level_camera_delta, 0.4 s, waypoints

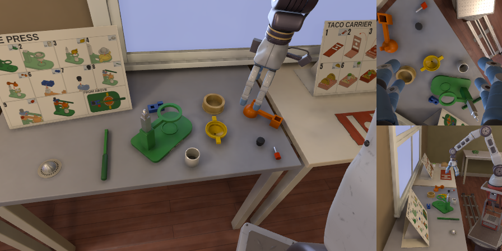R 220 420 497, -4 100 -5, -45 -6 -89, 121, tips 18 -68 147, 18 68 147, -18 68 147, -18 -68 147. Base. Camera 1565, 5 76 64, 100 -6 0

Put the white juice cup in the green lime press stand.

R470546497474546507472t500513500i500483500m500483500r500517500 B500500500
